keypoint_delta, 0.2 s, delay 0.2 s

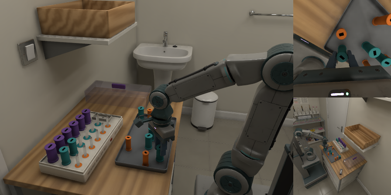R 57 569 664, 1 100 0, -46 0 89, 31. Base. Camera 1450, 0 46 89, 100 -1 0

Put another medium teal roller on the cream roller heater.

R475435506498500506502500495
